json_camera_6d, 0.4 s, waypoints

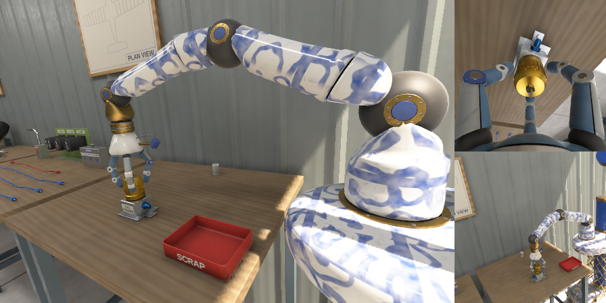R -276 91 633, 7 97 24, -64 23 -74, 63, tips 0 -39 146, 34 20 147, -35 20 147. Base. Camera 1171, -8 -97 -25
{"arm": {"position": [-0.276, 0.091, 0.633], "rotation": [0.768, 0.099, -0.633, -0.637, 0.230, -0.736], "gripper": 0.063, "thumb": [0.000, -0.039, 0.146], "index": [0.034, 0.020, 0.147], "middle": [-0.035, 0.020, 0.147]}, "base": [0.000, 0.000, 0.000]}

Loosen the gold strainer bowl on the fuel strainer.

{"arm": {"position": [-0.277, 0.091, 0.633], "rotation": [-0.036, 0.242, -0.970, -0.996, 0.065, 0.053], "gripper": 0.064, "thumb": [0.000, -0.040, 0.146], "index": [0.034, 0.021, 0.147], "middle": [-0.035, 0.020, 0.147]}, "base": [0.000, 0.000, 0.001]}
